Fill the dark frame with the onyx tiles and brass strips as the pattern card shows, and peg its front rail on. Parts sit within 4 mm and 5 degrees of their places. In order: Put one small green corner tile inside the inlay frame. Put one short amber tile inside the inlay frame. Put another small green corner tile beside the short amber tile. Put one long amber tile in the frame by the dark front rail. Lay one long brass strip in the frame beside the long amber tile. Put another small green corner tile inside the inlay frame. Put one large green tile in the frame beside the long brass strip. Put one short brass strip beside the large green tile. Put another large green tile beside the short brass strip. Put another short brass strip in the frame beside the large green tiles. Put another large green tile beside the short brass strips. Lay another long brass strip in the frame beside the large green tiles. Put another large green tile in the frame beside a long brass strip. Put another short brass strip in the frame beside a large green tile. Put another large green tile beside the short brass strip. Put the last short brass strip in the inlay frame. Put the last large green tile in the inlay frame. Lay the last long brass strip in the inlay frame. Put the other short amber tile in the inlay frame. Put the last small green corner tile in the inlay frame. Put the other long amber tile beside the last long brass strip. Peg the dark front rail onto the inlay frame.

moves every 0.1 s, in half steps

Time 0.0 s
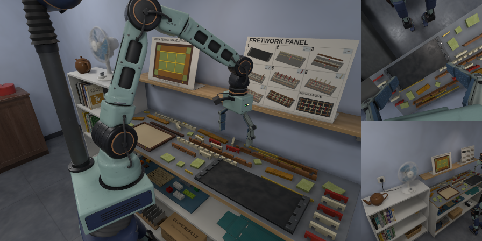C526 R549614438500600499450500586138e474501418

R500500500500500500460
R501494486500500500460
R504486462500498500460
R511476429500498500460
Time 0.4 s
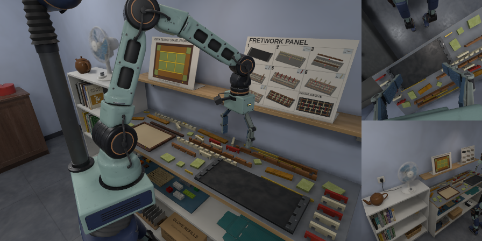C526 R550612432500600499449501586113e474500416

R515468401500496500460
R516462387500496500460
R515460379500496500460
R517458381500496500463
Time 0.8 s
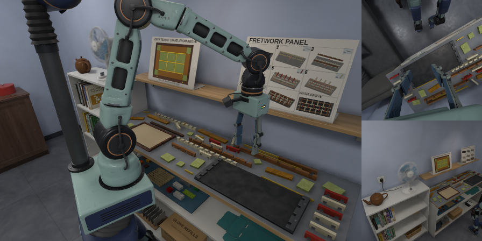C526 R553603407500600500446500584055e471498408

R518458377500496500500
R517458381500496500500
R517460381498496500500
R517462389498496500500
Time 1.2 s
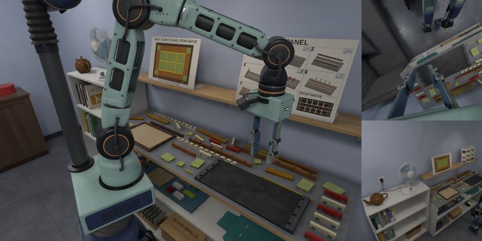C526 R557594380500600501444500583040e473498402

R515466401498496500500
R510474422
R507482446498498500500
R504490470
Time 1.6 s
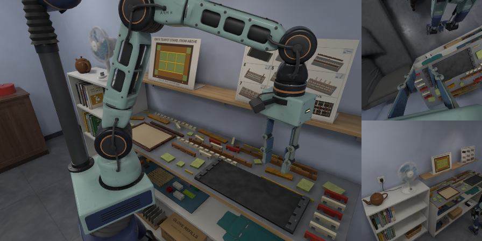C526 R558589366500600501442500581040e478500399

hold
R500500498
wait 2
B500501500
B500503501
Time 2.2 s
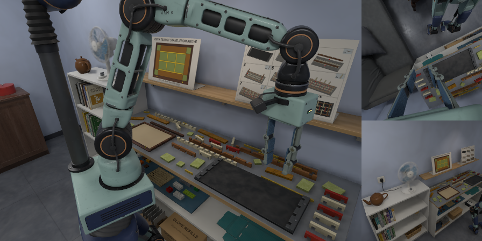C526 R559588364500600500442500581040e478500399

B500506503
B500509504
B499513505
B499516506
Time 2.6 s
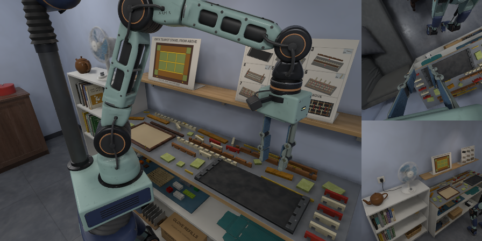C526 R557588369500600500441500581040e476500402

B499518507
B499520507
B499524509
B499527510
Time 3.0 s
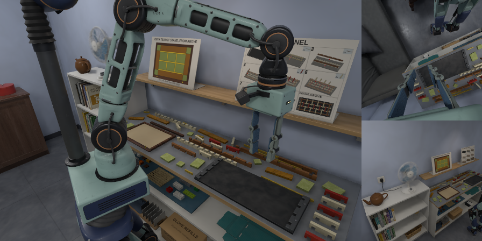C526 R553588379500600500439500579040e471500411

B499528511
B499530512
B498532512
B498534513
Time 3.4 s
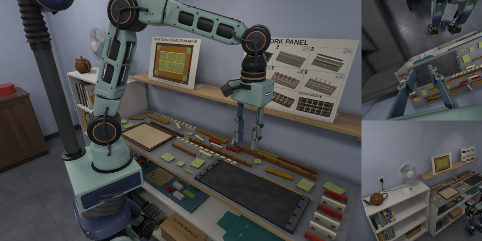C526 R546588394500600500436500577040e463500423

B498535513
B498537514
B498538514
B499538514
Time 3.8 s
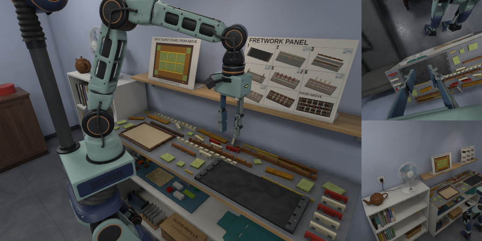C526 R536588412500600500433500574040e453500437

B499538515
B498538515
B498538515
B498539515
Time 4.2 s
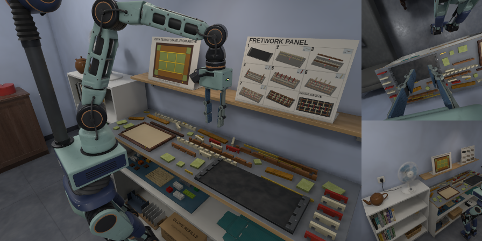C526 R526588431500600500430500571040e442500452

B498538514
B498537514
B498537514
B498535513
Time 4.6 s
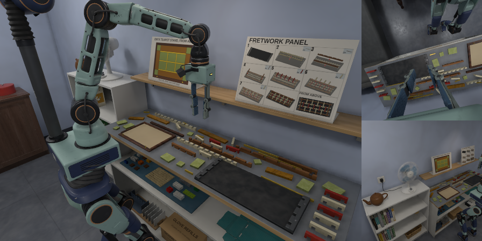C526 R515588449500600500427500568040e430500466

B498533513
B499532513
B499530512
B499528510
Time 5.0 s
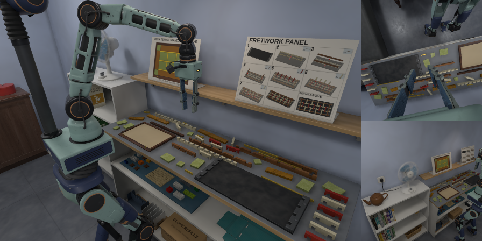C526 R505588464500600500424500565040e419500478

B499526509
B499523509
B499521508
B499517507
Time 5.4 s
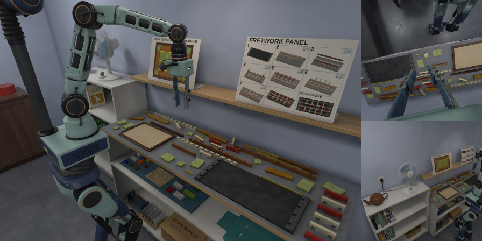C526 R498588474500600500422500563040e411500486

B499515506
B499512505
B500509503
B500506502
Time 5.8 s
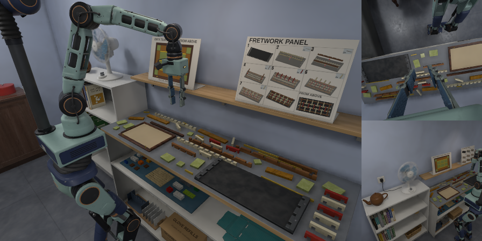C526 R493588480500600500421500562040e407500490

hold
R500500500
hold
hold
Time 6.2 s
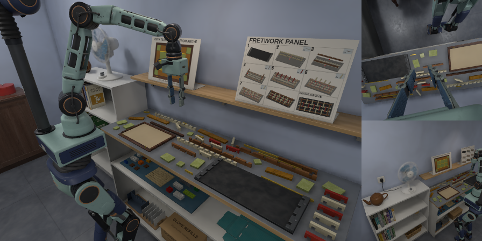C526 R493588480500600500421500562040e406500490

hold
hold
R500506500
R500514500e500514500
R500524500e500526500
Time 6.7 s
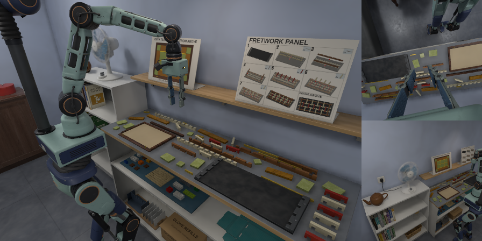C526 R493589480500600500421500562040e406501490

R500530500e498534500
R500536500e500538500
R500544500e500542500
R500552500e502542500
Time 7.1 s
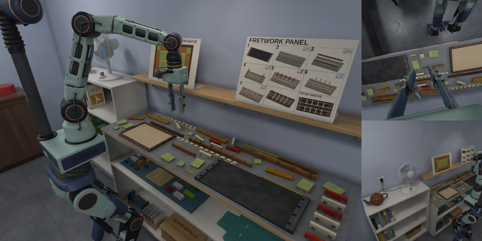C526 R493598480500600500421500562040e406509490

R500550500e502542500
R500544500e500542500
R500542500e500542500
R500542500e500542500
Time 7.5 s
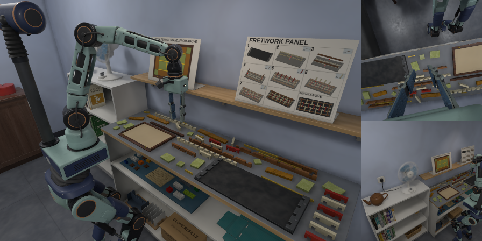C526 R493609480500600500421500562040e407519491

R500540500e500540500
R500538500e500540500
R500536500e498538500
R500540500e500540500
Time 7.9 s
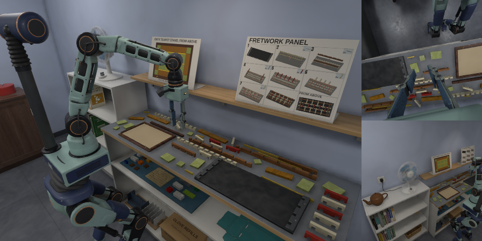C526 R493617480500600500421500562040e407527491

R500540500e500540500
R500538500e500540500
R500540500e500540500
R500540500e500540500
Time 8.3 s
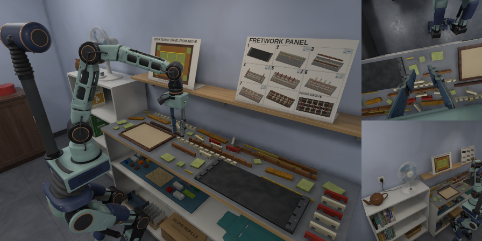C526 R493626480500600500421500562040e407536491

R500538500e500540500
R500540500e500540500
R500538500e500540500
R500538500e500540500
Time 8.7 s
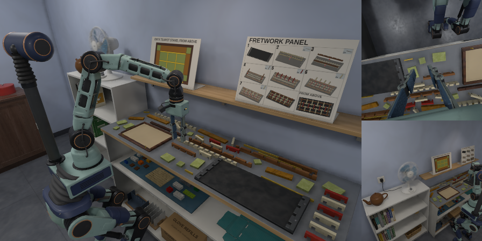C526 R493635480500600500421500562040e407545491

R500540500e500540500
R500540500e500540500
R500542500e500540500
R500540500e500540500
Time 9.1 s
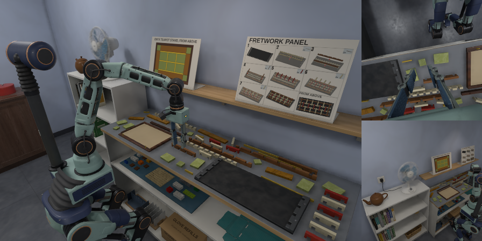C526 R493644480500600500421500562040e407554491

R500540500e500540500
R500538500e500540500
R500540500e500542500
R500538500e498542500
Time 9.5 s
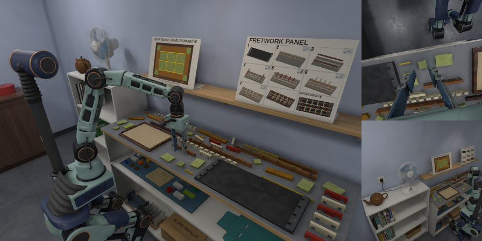C526 R493653480500600500421500562040e407563491

R500532500e498540500
R500526500e498534500
R500516500e498520498
Re500508500
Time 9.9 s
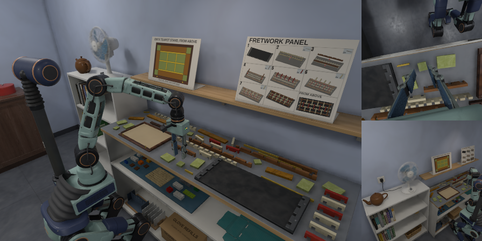C526 R493658480500600500421500562040e406570490

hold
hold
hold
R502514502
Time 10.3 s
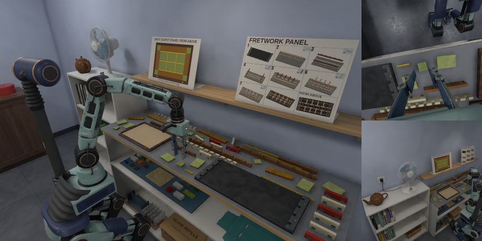C526 R493659480500600500421500562040e406570491

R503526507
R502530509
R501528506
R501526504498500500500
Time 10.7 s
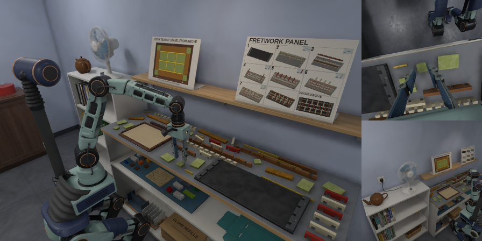C526 R493664481500600500421500562040e408571492

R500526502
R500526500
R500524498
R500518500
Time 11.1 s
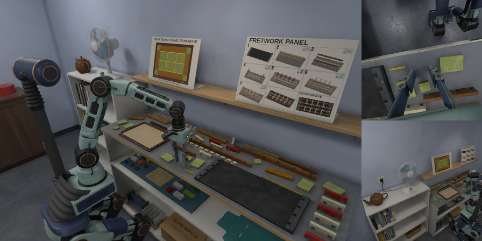C526 R493670481500600499421501562040e409572492

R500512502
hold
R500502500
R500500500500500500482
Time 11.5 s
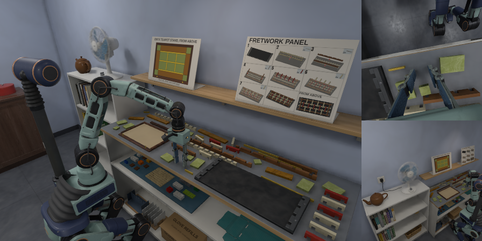C526 R493672482500600499421501562040e410572493

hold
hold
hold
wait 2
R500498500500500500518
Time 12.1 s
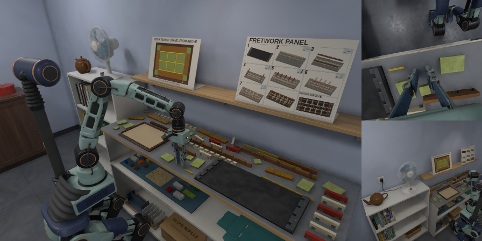C526 R493672482500600499421501562022e410572493

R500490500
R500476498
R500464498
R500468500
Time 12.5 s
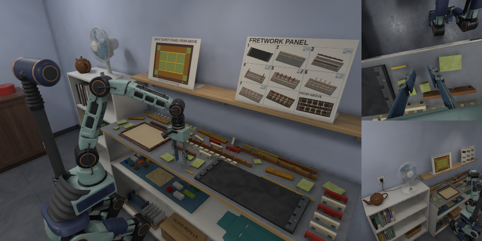C526 R493667481500600499421501562040e408571492

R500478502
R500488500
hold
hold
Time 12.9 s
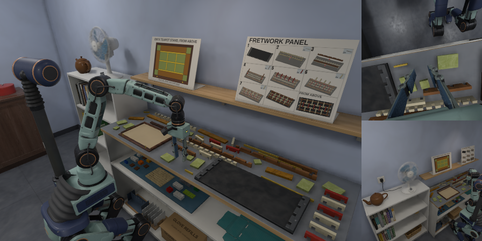C526 R493663482500600499421501562040e408571491

hold
R515492515
R530486533
R545492546500500502500
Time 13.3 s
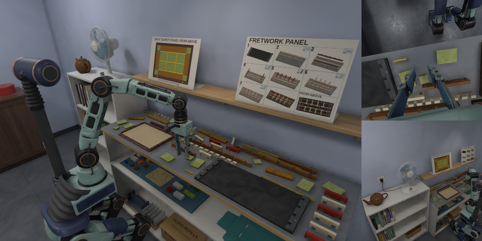C526 R498662486500600499421501562040e410572493

R550504551
R544512544
R527510528502498498500
R514506513
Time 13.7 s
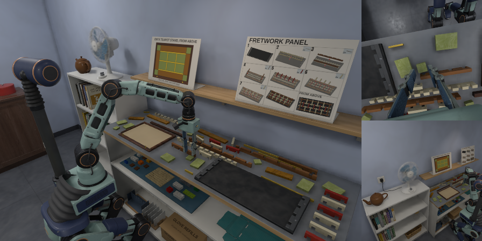C526 R506663494499600499421500561040e419577498

hold
R500500500
hold
hold
hold
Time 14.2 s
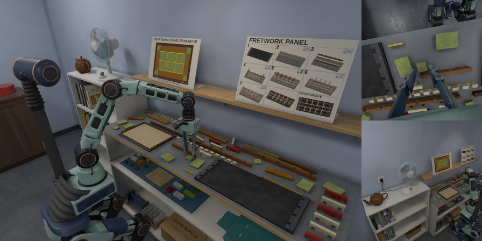C526 R506664494500600500421500561040e419577498

R500516500
R498530500498500500500
R498534500
R500526502
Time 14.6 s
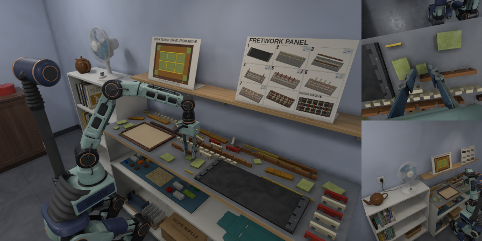C526 R506669494500600499421501561040e419578498

R500518500
R500510500
R500506500
hold
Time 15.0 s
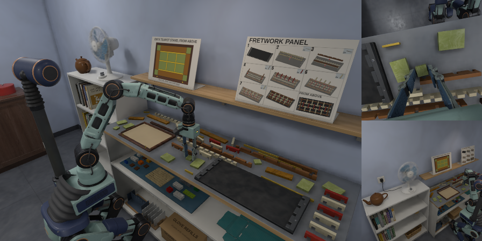C526 R506672494500600499421501561040e420578499

hold
R500498500500500500482
hold
R500500500
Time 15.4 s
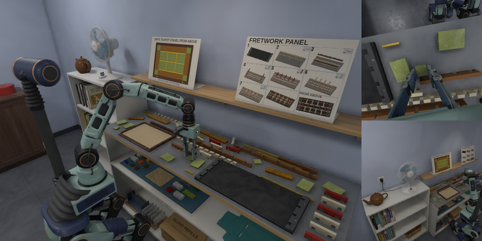C526 R506672494500600499421501561033e420578499

hold
hold
hold
hold
hold
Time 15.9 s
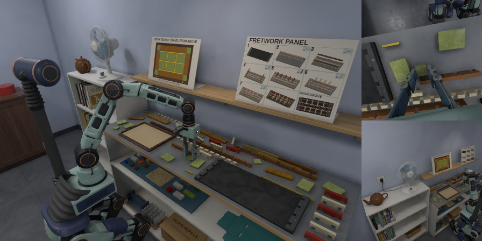C526 R506672494500600499421501561033e420578499

R500486500
R500472500
R500464500
R497462504
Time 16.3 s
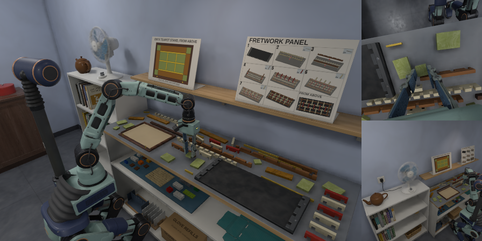C526 R506667494500600499421501561033e419577498

R478462528
R456464556
R436474583500502500500
R425488597500504502500
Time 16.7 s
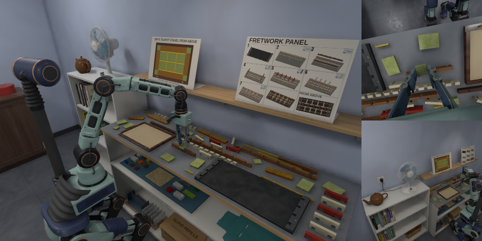C526 R495659508501600499421501562033e410573498

R419496606500504502500
R419498604
R417500605502502502500
R419502604502504502500
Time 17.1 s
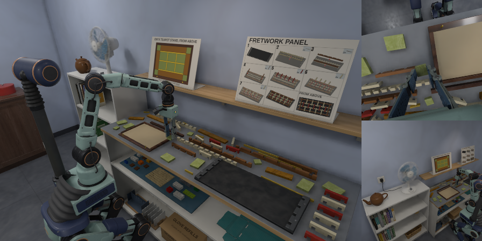C526 R477659532500600499423501564033e398569499

R419500604
R419500604500502500500
R419500606500504500500e475500521
R419500604
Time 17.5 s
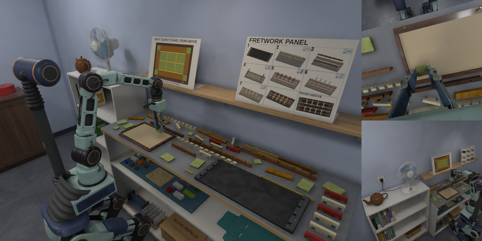C526 R462659552501600498424502565033e392568501

R419500604502502502500
R419500604502502502500
R419502604502504500500
R421504604
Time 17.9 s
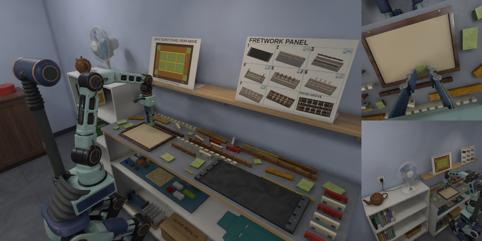C526 R442659578501600498426502567033e389570509

R429514593502502500500
R438524581
R455522560502502500500
R469514539
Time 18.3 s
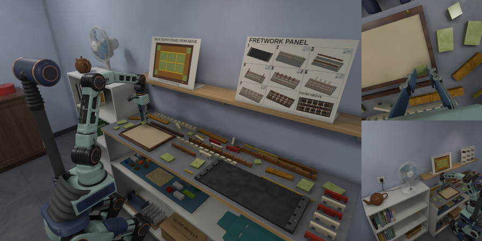C526 R430663593501600498427502568033e388574518

R486506519
hold
hold
hold
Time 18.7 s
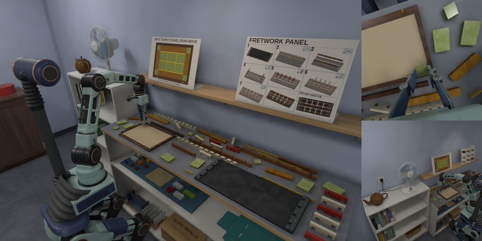C526 R429664596500600499427501569033e387574520

hold
R498502502
R497506504
R497512504
R498518502
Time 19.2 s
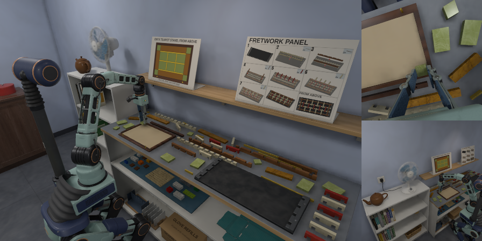C526 R428666596500600499427501569033e388575520

R498518500
R500514502
R500508508
R500504510
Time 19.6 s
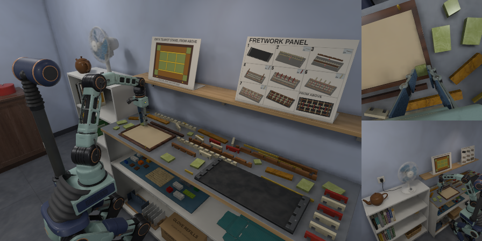C526 R428669597500600499427501568033e388575522

R501504506
R500504502
hold
hold
R500502500500500500510
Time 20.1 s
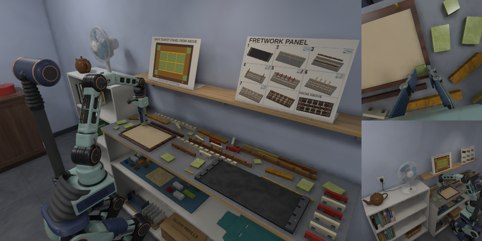C526 R428669598500600499427501568033e388576522

R500502500500500500507
hold
hold
R500492500
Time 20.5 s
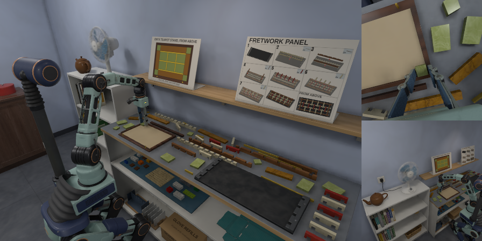C526 R428669598500600499427501568040e388576522

R500478500
R497468505500488498500
R490464516501468496500
R484468527497448495500
